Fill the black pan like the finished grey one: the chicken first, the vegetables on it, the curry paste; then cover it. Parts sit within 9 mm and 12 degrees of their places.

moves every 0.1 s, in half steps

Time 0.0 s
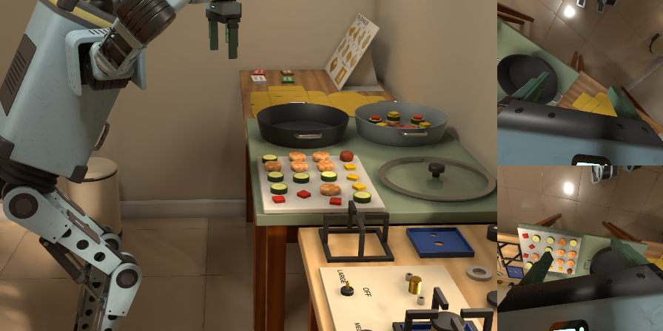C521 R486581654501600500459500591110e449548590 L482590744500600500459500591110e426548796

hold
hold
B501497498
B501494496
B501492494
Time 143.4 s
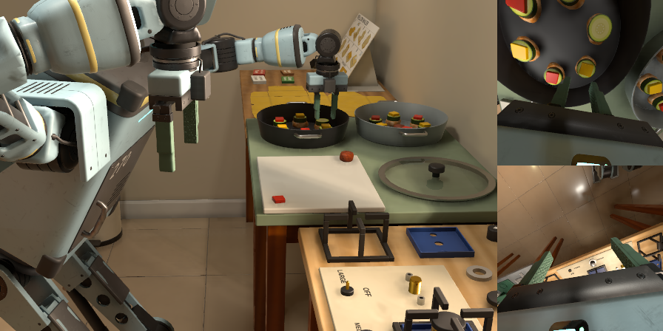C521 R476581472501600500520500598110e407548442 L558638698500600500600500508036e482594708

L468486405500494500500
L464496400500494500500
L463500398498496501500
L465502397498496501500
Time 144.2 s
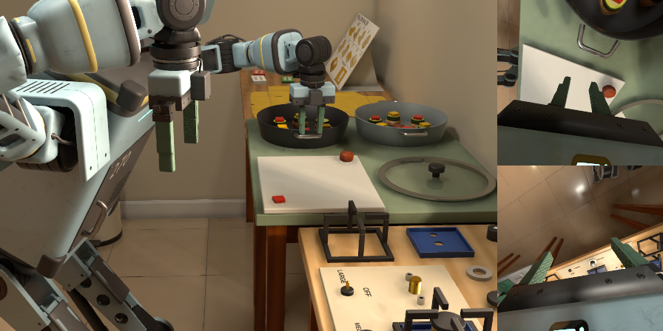C521 R476581472501600499520500598110e407548442 L543636654500600501599500516036e487595706

L466500399498494501500
L466500399
L465500397500496500500
L465500397500494500500
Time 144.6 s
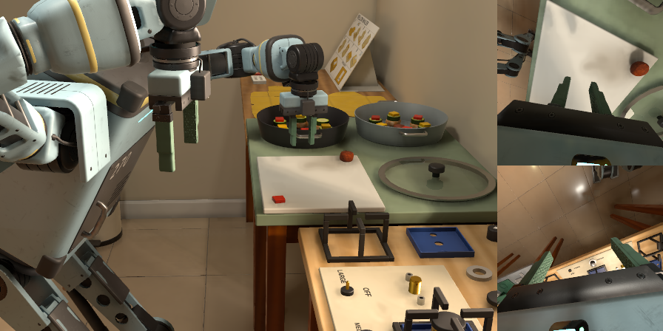C521 R476581472501600499520500598110e407548442 L535636632500600501598500520036e497596698

L466502399498494501500e555502443
L466504399497494500500
L466506399499494498500
L465510397500494500500
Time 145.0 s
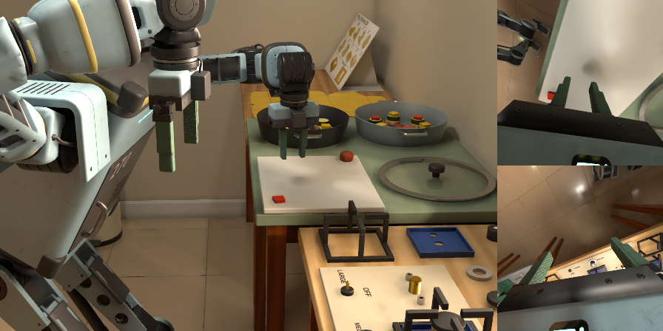C521 R476581472501600499520500598110e408548442 L527637610501600500597499524036e509597684

L466516399500494500500
L468528409498496501500
L473538423498496501500e528516433
L482540449
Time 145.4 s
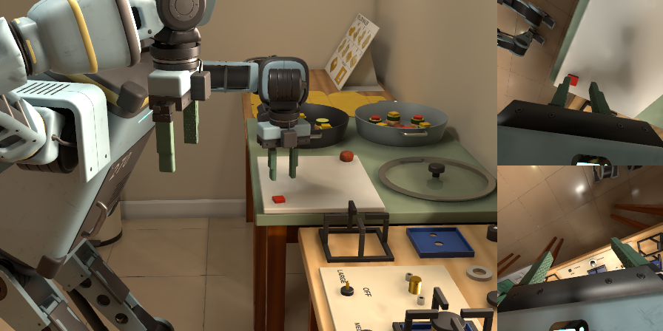C521 R476581472501600499520500598110e407548442 L520643590500600500596500528036e518601667

L490536473
L496524491
hold
L500500500
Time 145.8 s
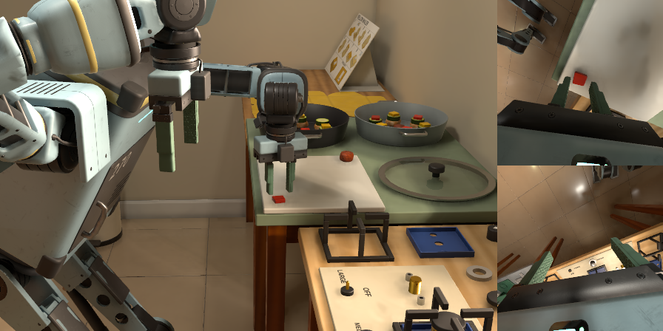C521 R476581472501600499520500598110e407548442 L519648587500600500596500528036e518604663

hold
L500502500500502500500
L500510500500512500500
L499520498500522500497
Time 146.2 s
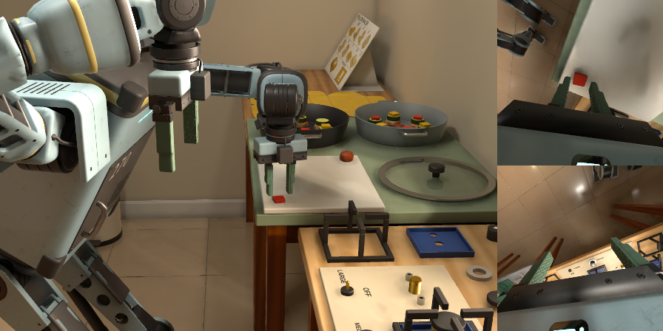C521 R476581472501600500520500598110e407548442 L519649586500600500598500522036e518604663

L500526500500520500500
L500524500500510500497
L500514500500504500500
L500504500500502500497
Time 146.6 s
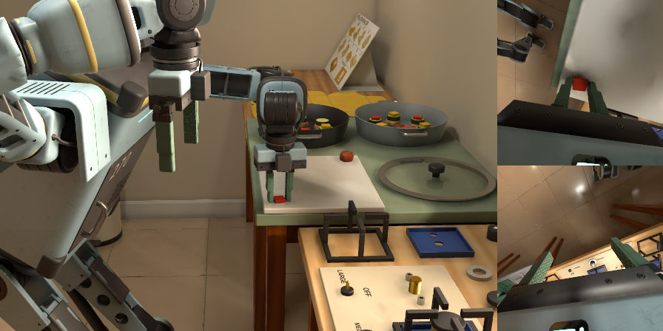C521 R476581472501600500520500598110e407548442 L519653586500600500599500515030e518606664

hold
L500500500500500500497
hold
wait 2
L500480500
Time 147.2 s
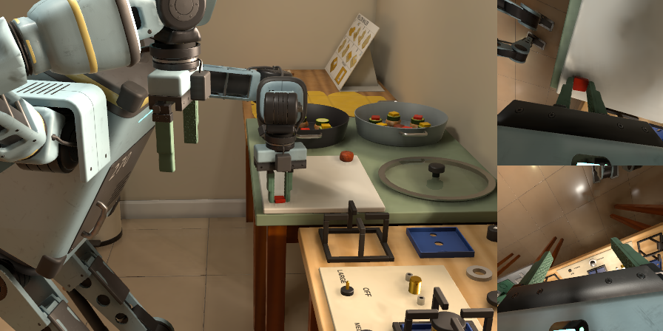C521 R476581472501600500520500598110e407548442 L519653586500600500599500514026e518606664

L501458502
L503436510
L507426527
L517438557
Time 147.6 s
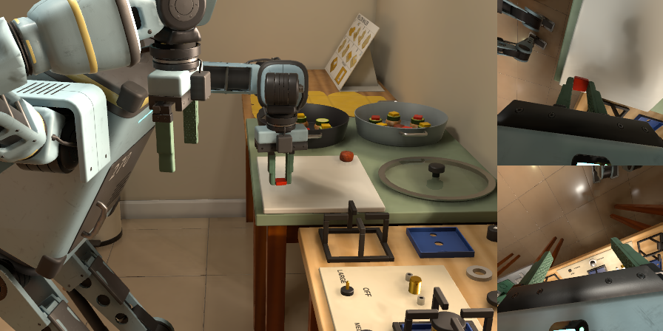C521 R476581472501600500520500598110e407548442 L519641589500600500599500514026e518600665

L524462584
L529482598501502502500e458486585
L530494602e449488586
L530500602500502500500e444492580
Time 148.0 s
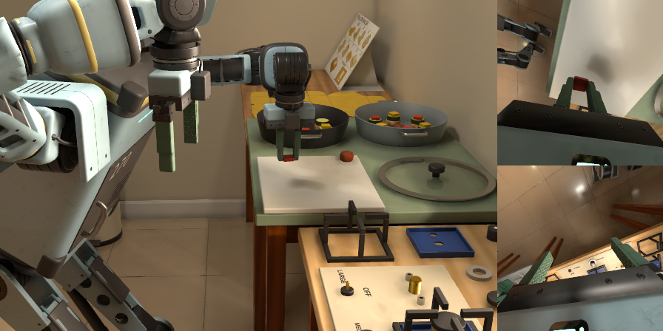C521 R476581472501600500520500598110e407548442 L525635606500600500599500514026e509597683

L530500602e441494575
L530500602502502499500e441494568
L530500602502504499500e439492562
L530500602
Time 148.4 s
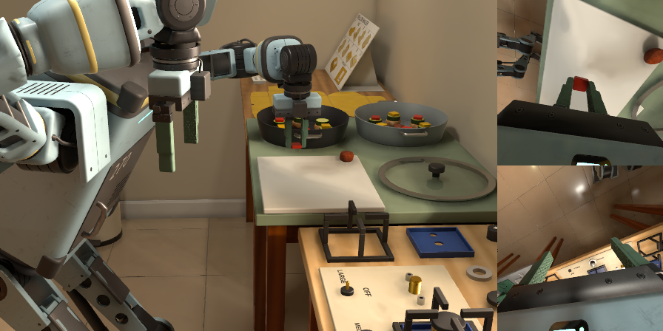C521 R476581472501600500520500598110e407548442 L532635631500600500599500511026e496595698

L530500602500502500500
L530500602
L530498602500502500500
L530500602
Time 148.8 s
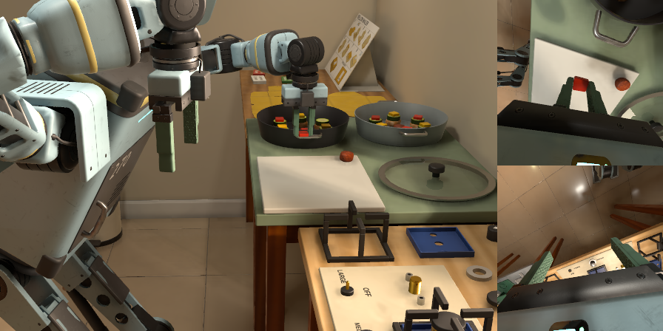C521 R476581472501600500520500598110e407548442 L539635653500600499599500510026e484594707

L531500601502502499500
L530500599502502499500
L529500600
L530498602500502500500
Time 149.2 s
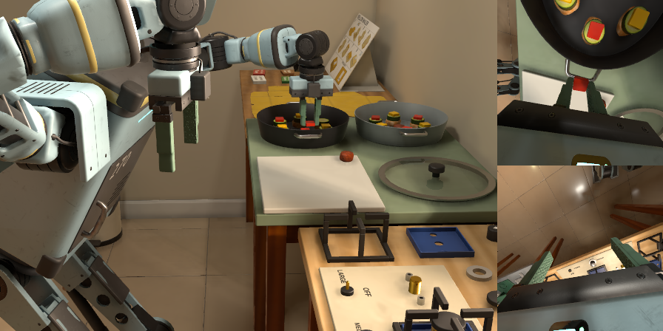C521 R476581472501600500520500598110e407548442 L545635675500600500600500509026e478593711

L530498602500504500500
L530500602
L530500602503502500500
L530500599502502499500
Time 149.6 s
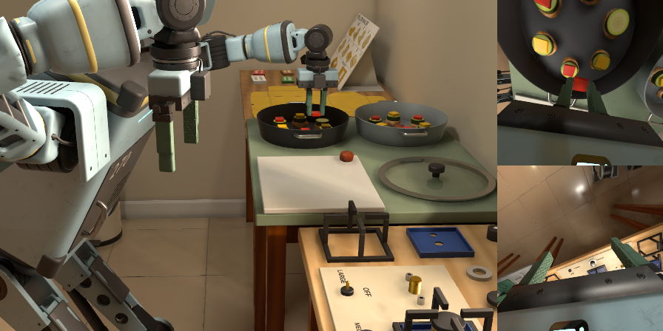C521 R476581472501600500520500598110e407548442 L552635698499600500600501507026e477593711

L530500599502502499500e519496491
L529504595502502499500e525496487
L527508584e528498484
L520516562
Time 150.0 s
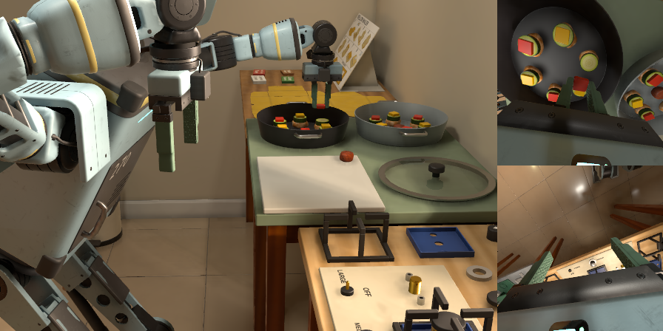C521 R476581472501600500520500598110e407548442 L557636716500600500600500506026e482593709

L514520539
L507514517
hold
L502500499
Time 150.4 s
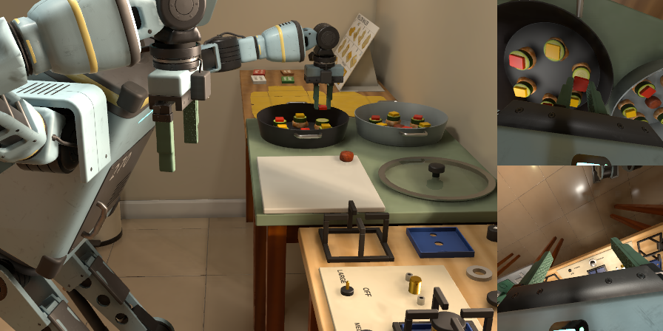C521 R476581472501600500520500598110e407548442 L560639723500600500600500505026e484593707

hold
L500504500
L503520500
L503536500500498500500
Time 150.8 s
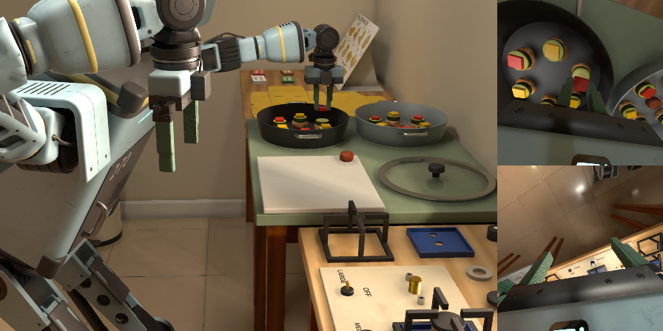C521 R476581472501600500520500598110e407548442 L560641723500600501600500506026e485594707

L504540499
L502534499500498500500
L502520499
L500508500500500500510
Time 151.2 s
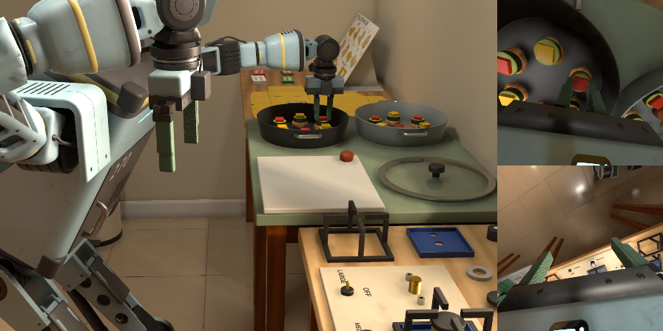C521 R476581472501600500520500598110e407548442 L560648723500600501600500507026e485596707

hold
hold
hold
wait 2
L500482500
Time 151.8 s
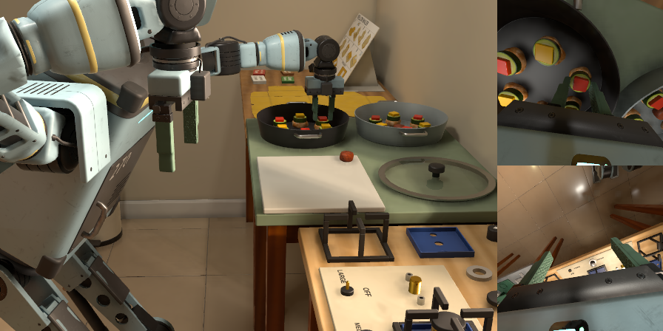C521 R476581472501600500520500598110e407548442 L560648723500600501600500507036e485596707

L501462494499500498511
L503450473
L504450448
L508464423
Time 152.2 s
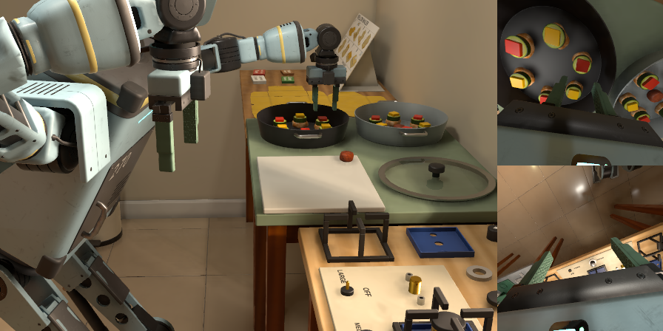C521 R476581472501600499520500598110e407548442 L561638718501600500600499507047e484594707

L509484407
L511496400e514498492
L512498397e521498487
L512500397498500501500e527502483
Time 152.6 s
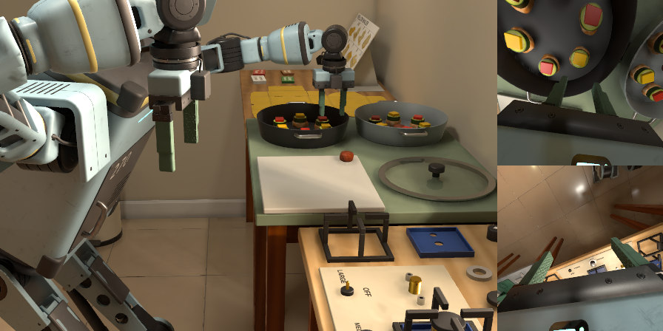C521 R476581472501600499520500598110e407548442 L563636694501600500600499507047e487594706

L510502399e526504481
L510502399
L511502400
L511508400
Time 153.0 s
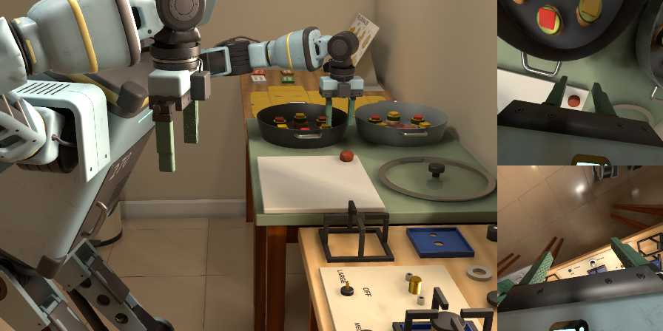C521 R476581472501600499520500598110e407548442 L566636672500600500600500507047e493595701

L511512400
L510522409
L508532423
L505536449
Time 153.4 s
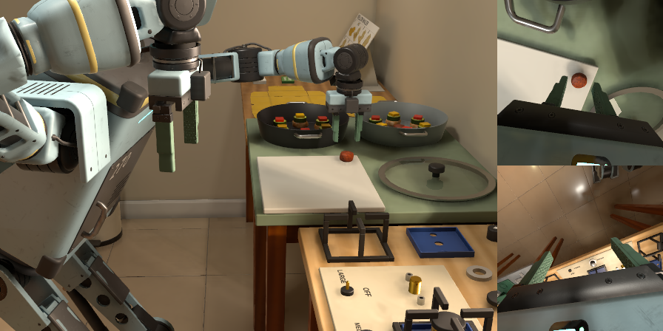C521 R476581472501600499520500598110e407548442 L567641655500600500600500507047e501598693

L504534475
L501522492
hold
hold
hold
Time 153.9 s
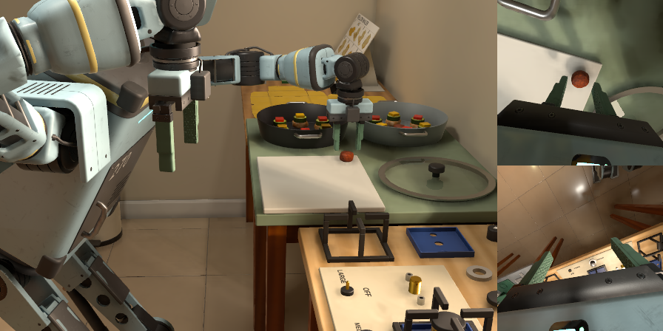C521 R476581472501600500520500598110e407548442 L567646651500600500600500507047e502600692

L502514499
L502530499500500500497e500504500
L500534497
L500526500
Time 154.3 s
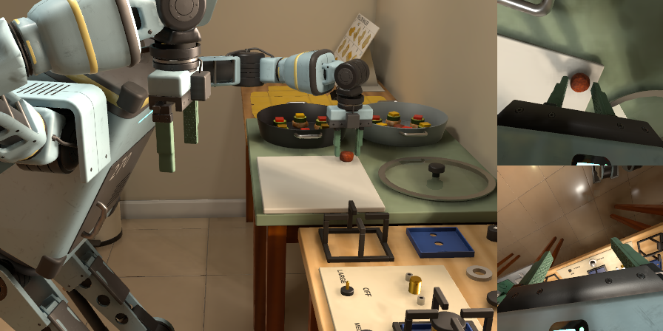C521 R476581472501600500520500598110e408548442 L568651651500600500600500507044e502601692

L500516500500500500497
hold
L500500500500500500497
hold
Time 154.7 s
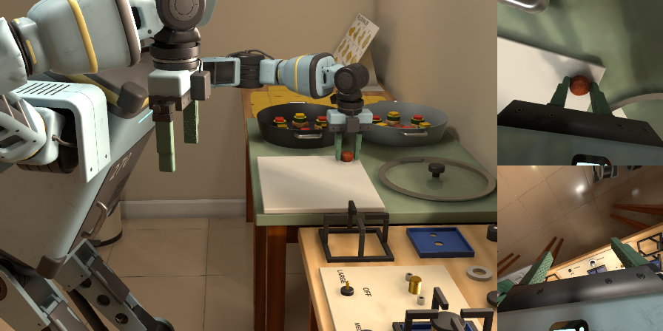C521 R476581472501600500520500598110e407548442 L568653651500600500600500507038e502602692

L500500500500500500497
hold
L500500500500500500497
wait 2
L500500500500500500496
L500500500500500500509
hold
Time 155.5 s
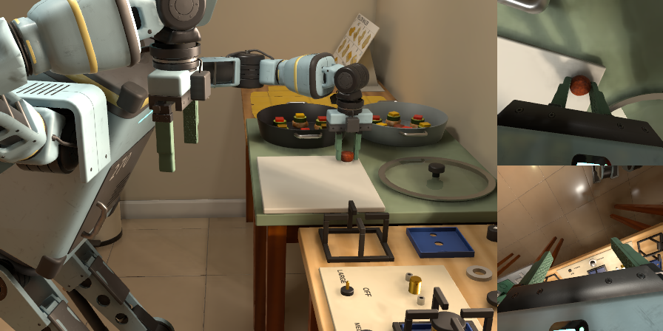C521 R476581472501600500520500598110e407548442 L568653651500600500600500507036e502602692

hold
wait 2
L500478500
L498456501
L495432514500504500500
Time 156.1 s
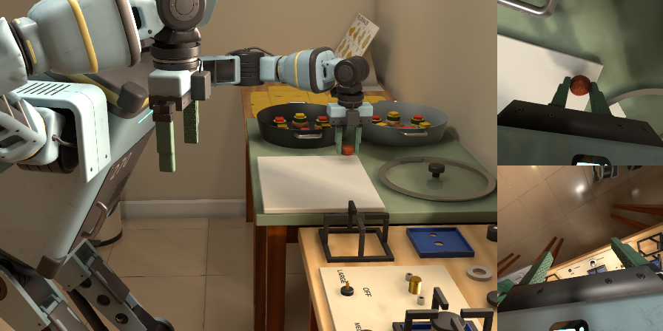C521 R476581472501600500520500598110e408548442 L568648651500600500600500507036e502600692

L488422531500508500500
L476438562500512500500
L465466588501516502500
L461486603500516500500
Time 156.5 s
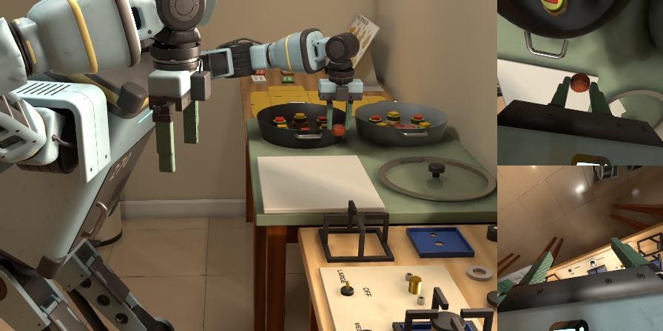C521 R476581472501600500520500598110e408548442 L562635666500600500600500497037e496596699

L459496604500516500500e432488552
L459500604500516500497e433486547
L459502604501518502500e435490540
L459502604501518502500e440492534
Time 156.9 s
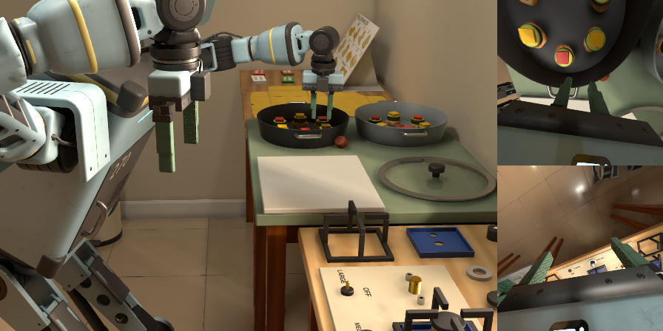C521 R476582472501600500520500598110e407548442 L554635686500600500599500486031e481593709

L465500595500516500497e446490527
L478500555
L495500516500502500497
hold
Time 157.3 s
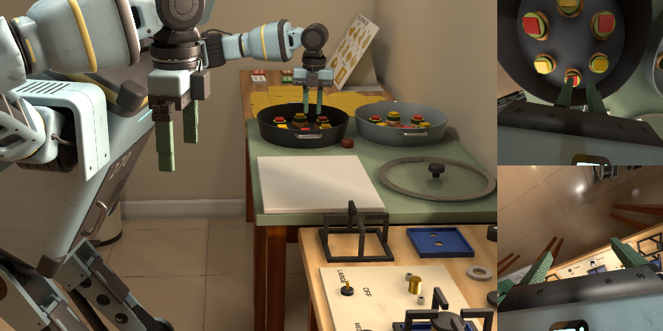C521 R476581472501600500520500598110e407548442 L549635699500600500598500478025e474592713

L502498496500500500497
hold
L498500501500500500497
L501502502500500500524
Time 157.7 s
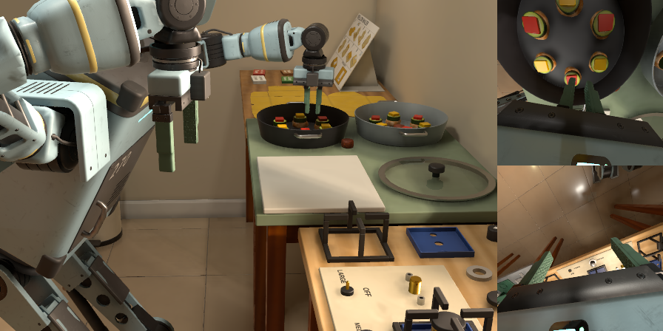C521 R476581472501600500520500598110e407548442 L549635699500600500598500478022e474592713

hold
hold
hold
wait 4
L499500498
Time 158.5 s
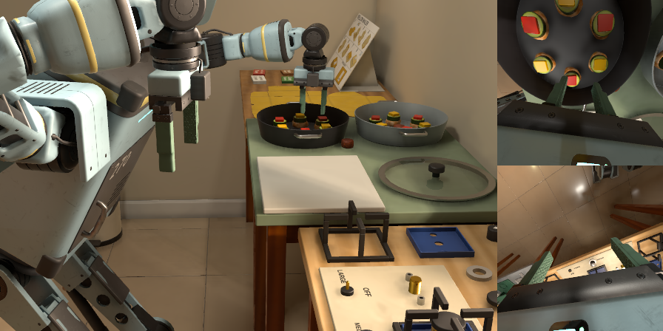C521 R476581472501600500520500598110e407548442 L550635699500600500598500478046e474592713

hold
hold
L514500492500490500504
L528500487500482500500
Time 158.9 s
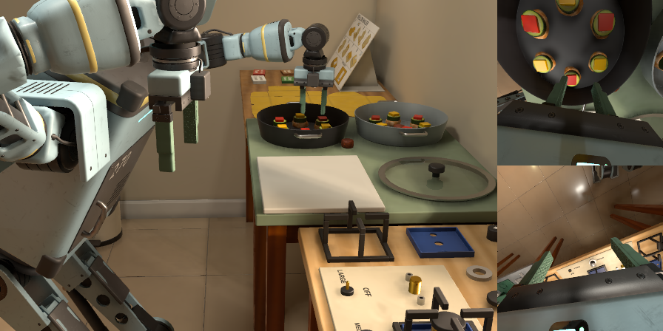C521 R476581472501600500520500598110e407548442 L550635698500600500598500481049e475592712

L533500484500474500500
L529500486500468500500
L529500486500464500500
L529500486500464500500
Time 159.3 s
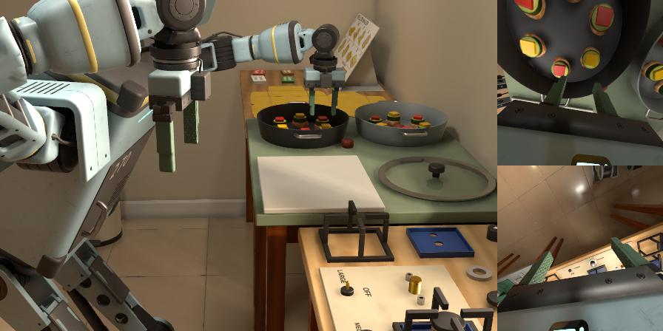C521 R476581472501600500520500598110e407548442 L557635695500600499600500504050e482593709

L529500486501464502500
L529502486503466500500
L529502486502466499500
L529502486500464500500
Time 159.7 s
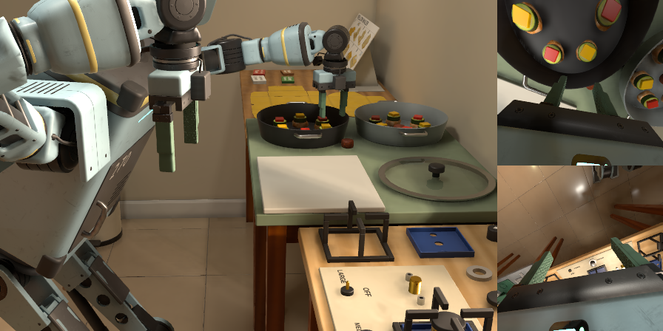C521 R476581472501600500520500598110e407548442 L563635692500600500596500527050e488594704

L529504486500464500500
L529506486500466500500
L529508486500466500500
L528510487500466500500
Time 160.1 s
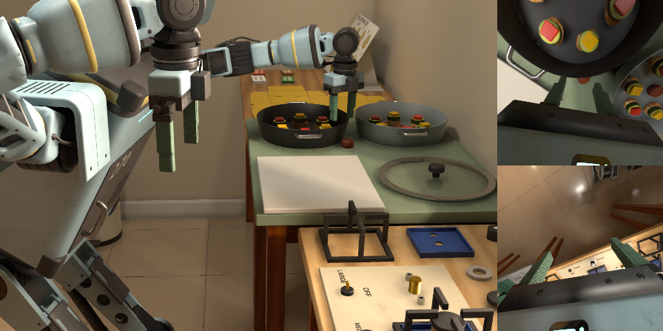C521 R476581472501600499520500598110e407548442 L570636689500600500584500554050e495595700

L523518488500470500500e515500484
L519522491502478499500
L511514495
L503506498500498500500
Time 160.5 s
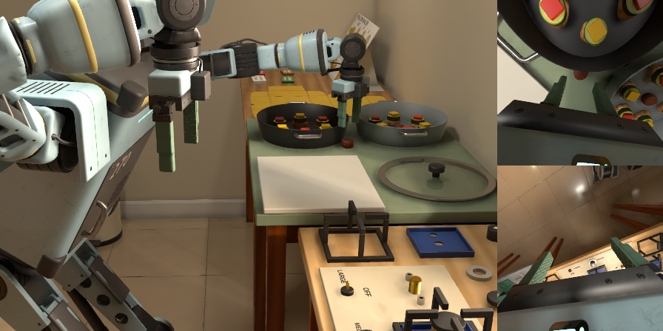C521 R476581472501600499520500598110e407548442 L574640687500600500574500567050e498596697

hold
hold
L501518502
L502540503
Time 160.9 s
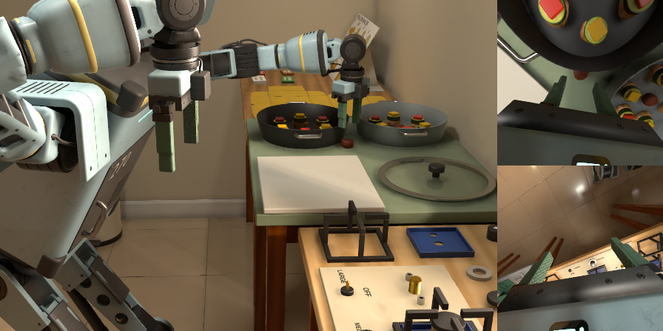C521 R476581472501600500520500598110e407548442 L574642687500600500574500567050e498596696

L501558504
L501562502499500498497
L501552502499498498496
L500538500
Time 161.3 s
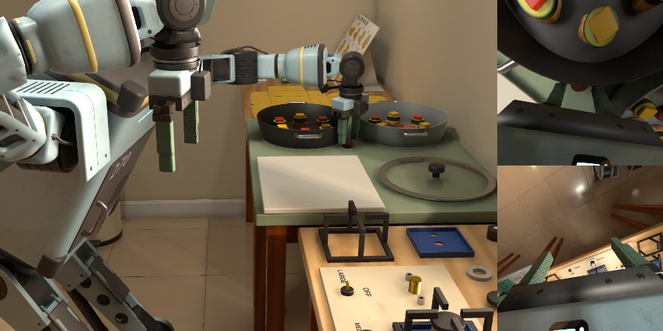C521 R476581472501600500520500598110e407548442 L574654688500600500574500567046e497601697

L500520500500500500497
hold
L500498500500500500497
hold
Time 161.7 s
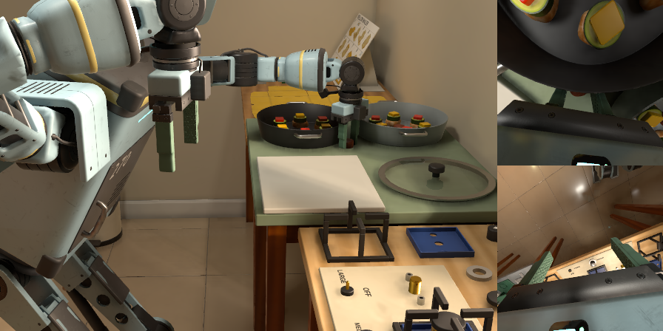C521 R476581472501600500520500598110e407548442 L574656688500600500574500568040e497602696

L500500500500500500497
L500500500
L500500500500500500497
hold
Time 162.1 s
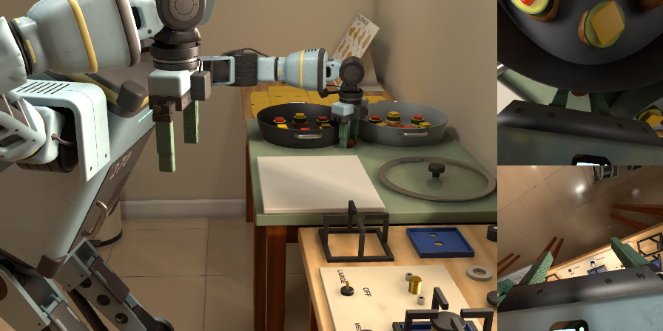C521 R476581472501600500520500598110e407548442 L574656688500600500574500568034e497602696

L500500500500500500497
hold
hold
L500500500500500500496
L500500500500500500509
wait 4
L500480500
L500456500
L500430500
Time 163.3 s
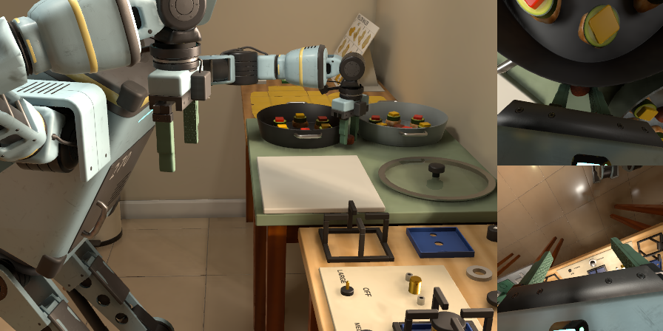C521 R476581472501600500520500598110e407548442 L575652688500600500574500568034e497600697

L496418501500502500500
L484428512501512502500
L472450526501524502500
L462472533500534500500e462482533
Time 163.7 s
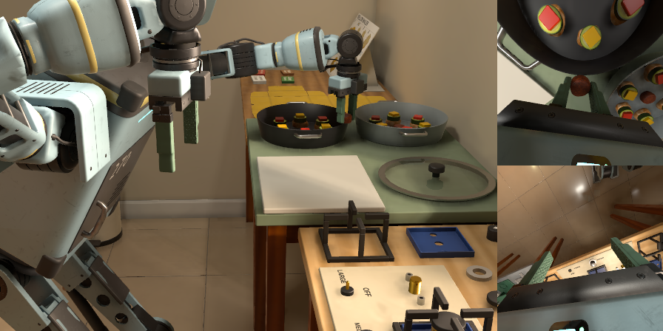C521 R476581472501600500520500598110e407548442 L571637690500600500580500561034e496596699

L457486536500536500500
L455494537498536501500
L455500537498538501500
L455500537500538500500
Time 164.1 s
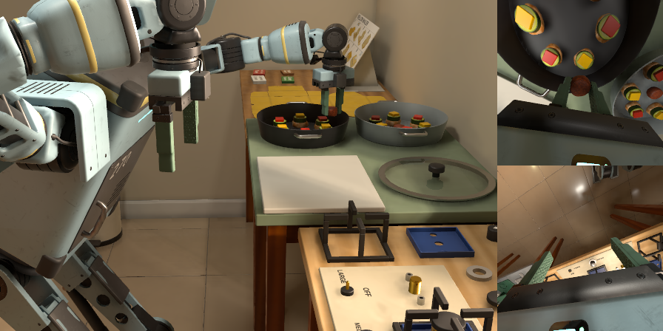C521 R476581472501600500520500598110e407548442 L562635698500600500593500536034e486594706

L457500536500538500500
L455500537500538500500
L455500537500536500500
L455502537500536500500
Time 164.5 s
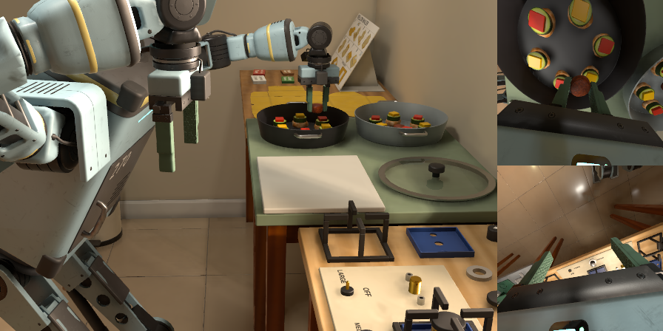C521 R476581472501600500520500598110e407548442 L552635706500600500600500509034e476592712

L459508535501536502500
L465514530501528502500
L473520524500518500500
L485516513
